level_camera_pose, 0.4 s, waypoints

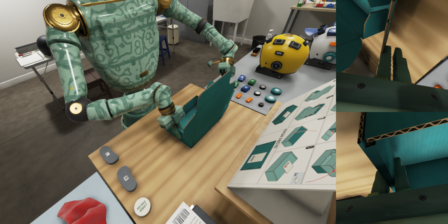R 13 547 423, 35 88 -31, 71 -4 70, 9. L 254 486 663, -17 70 -69, 53 66 54, 6. Base. Camera 591, -5 69 72, 100 7 0
R503637356535588469571496570009 L564622416483570431553566554006 B500500500

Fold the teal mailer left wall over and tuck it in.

R504637356532588466571500570007 L556618409501576436561550561056
